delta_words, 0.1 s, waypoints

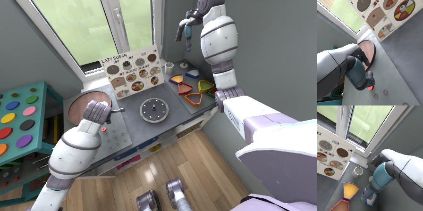R 160 349 715, 0 100 0, -37 1 93, 119, tips 21 -14 152, 30 130 154, 6 130 155. L -322 599 304, -16 98 -10, 50 0 -87, 10, tips 24 -37 134, 26 -80 135, 8 -54 92. Base. Head -22 56. Camera 673, 0 83 55, 100 0 0

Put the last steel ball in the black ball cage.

R down 1 tipaway 0t500500500 L left 49 down 1 near 29 ccw 1 tipright 1 close 1t500499500i500500500m500500499 B500500500 E501500
